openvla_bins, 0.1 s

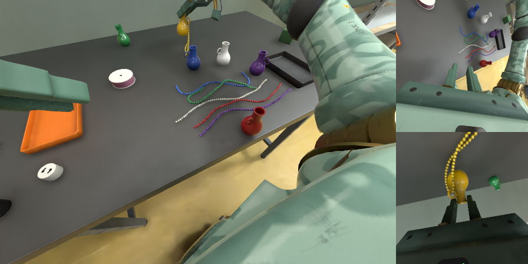R -59 -466 519, -72 5 69, -53 60 -60, 24. L -135 -36 133, 39 -8 92, 90 -19 -40, 22. Camera 271, 0 -55 -83

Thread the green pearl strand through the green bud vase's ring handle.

127 125 136 136 131 123 0 128 128 128 128 128 128 51
